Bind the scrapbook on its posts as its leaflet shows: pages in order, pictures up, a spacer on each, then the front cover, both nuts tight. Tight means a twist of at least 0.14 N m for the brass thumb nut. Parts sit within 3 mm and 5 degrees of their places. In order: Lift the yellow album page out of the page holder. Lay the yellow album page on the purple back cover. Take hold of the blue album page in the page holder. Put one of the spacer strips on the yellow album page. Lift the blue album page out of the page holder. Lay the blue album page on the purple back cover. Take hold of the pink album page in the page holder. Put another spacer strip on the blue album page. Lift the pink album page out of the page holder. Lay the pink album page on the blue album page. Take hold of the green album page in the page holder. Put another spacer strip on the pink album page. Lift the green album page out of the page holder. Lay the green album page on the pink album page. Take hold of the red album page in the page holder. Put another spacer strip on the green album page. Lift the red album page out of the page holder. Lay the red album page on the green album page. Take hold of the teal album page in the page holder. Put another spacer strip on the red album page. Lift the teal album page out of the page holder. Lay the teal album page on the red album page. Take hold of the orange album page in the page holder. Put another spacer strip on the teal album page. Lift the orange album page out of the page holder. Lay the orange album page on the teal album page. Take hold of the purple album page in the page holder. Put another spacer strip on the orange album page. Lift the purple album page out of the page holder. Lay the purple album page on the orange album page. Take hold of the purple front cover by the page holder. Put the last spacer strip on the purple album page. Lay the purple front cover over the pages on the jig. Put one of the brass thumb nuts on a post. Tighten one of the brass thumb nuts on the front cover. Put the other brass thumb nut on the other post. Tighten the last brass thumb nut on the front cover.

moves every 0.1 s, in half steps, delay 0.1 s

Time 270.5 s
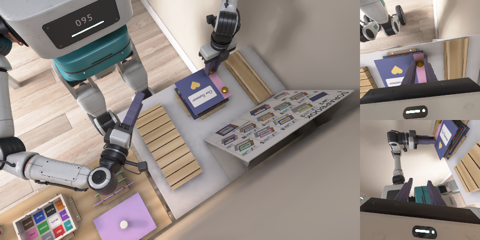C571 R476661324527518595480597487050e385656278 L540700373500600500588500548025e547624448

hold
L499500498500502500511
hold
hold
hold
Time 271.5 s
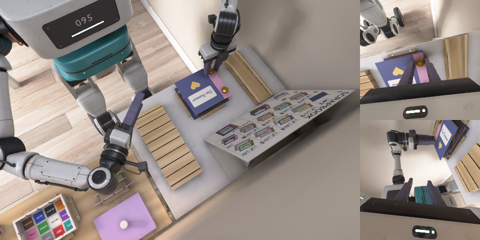C571 R476661323527518595480597487050e385656278 L540699373500600500589500545036e547624447

L519454505500500500515
L536446509
L551442514500500500530
L565442517
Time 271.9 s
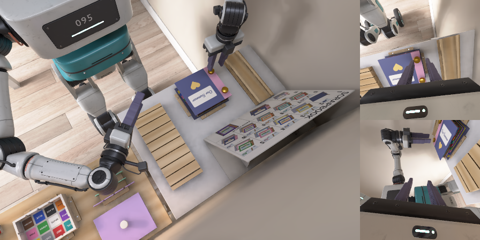C571 R476661324527518595480597487050e385656278 L546688375500600500589500545061e546623450

L572444519500500500510
L565450517
L555458515502500499504
L540470510
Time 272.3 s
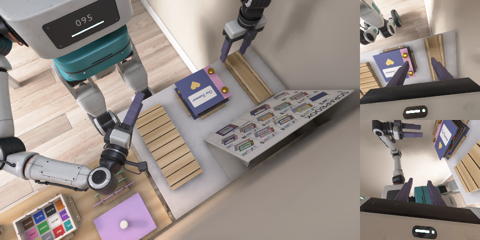C571 R476661324527518595480597487050e385656278 L559678378500600499589501545076e545623452

L526482507
L512492504
hold
hold
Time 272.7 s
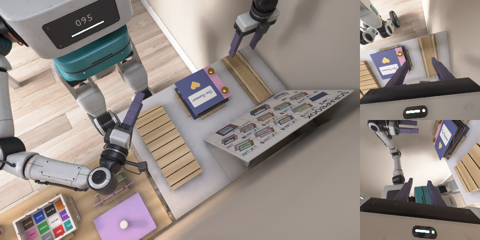C571 R476661324527518595480597487050e385656278 L565673380500600500589500545080e545622451

L500500500
hold
hold
hold
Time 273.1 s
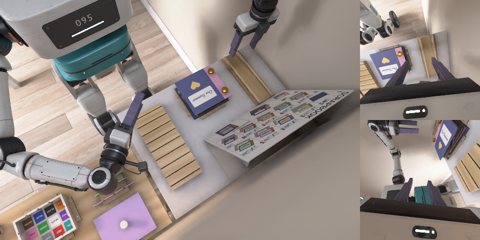C571 R476661324527518595480597487050e385656278 L565673380500600500589500545080e545622451

hold
hold
hold
hold
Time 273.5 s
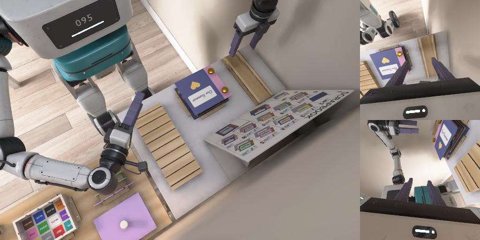C571 R476661324527518595480597487050e385656278 L565673380500600500589500545080e545622451

hold
hold
hold
hold
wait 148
done
